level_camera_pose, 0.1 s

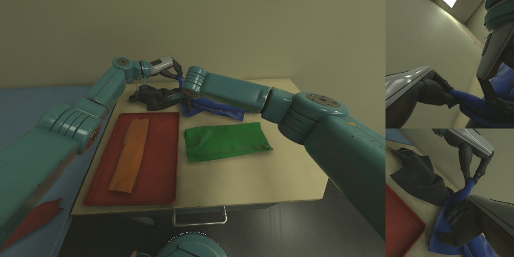R -23 422 457, -2 100 3, -12 -3 99, 30, tips 16 25 124, 21 70 125, 4 69 125. L -57 344 560, 58 76 29, -64 65 -41, 0, tips 14 -43 125, 22 -49 125, 5 -50 127. Base. Head 0 52. Camera 1238, 0 78 62, 100 0 0
R494605364498600503488497599030t500500500i500500500m500500500 L486586390558576529436565459000t500500500i500500500m500500500 B500500500 E500500

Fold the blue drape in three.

R494607364499600498488502599031t499499500 Lt505470486i496518491m500513493
